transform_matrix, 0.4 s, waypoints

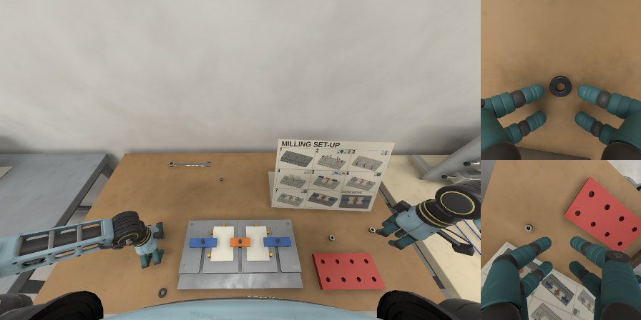R 271 -449 159, 0 0 -100, -57 82 0, 22, tips 19 -19 131, 19 19 131, -19 19 131, -19 -19 131. L 269 308 -3, 0 0 -100, 97 26 0, 33, tips 19 25 110, 19 -25 109, -19 -25 110, -19 25 109. Base. Head 0 50. Camera 129 0 668, 65 0 -76, 0 -100 0
right matrix: -0.822 -0.570 -0.003 0.271 -0.570 0.822 0.001 -0.449 0.002 0.002 -1.000 0.159; gripper: 0.022; thumb: 0.019 -0.019 0.131; index: 0.019 0.019 0.131; middle: -0.019 0.019 0.131; ring: -0.019 -0.019 0.131
left matrix: -0.257 0.966 0.002 0.269 0.966 0.257 -0.004 0.308 -0.004 0.001 -1.000 -0.003; gripper: 0.033; thumb: 0.019 0.025 0.110; index: 0.019 -0.025 0.109; middle: -0.019 -0.025 0.110; ring: -0.019 0.025 0.109
base: 0.000 0.000 0.000
head: -0.001 0.868

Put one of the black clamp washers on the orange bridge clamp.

right matrix: -0.822 -0.570 -0.005 0.271 -0.570 0.822 0.001 -0.449 0.003 0.004 -1.000 0.159
left matrix: -0.257 0.966 0.004 0.269 0.966 0.257 -0.003 0.308 -0.003 0.003 -1.000 -0.008; gripper: 0.031; thumb: 0.019 0.022 0.109; index: 0.019 -0.022 0.109; middle: -0.019 -0.022 0.109; ring: -0.019 0.022 0.109
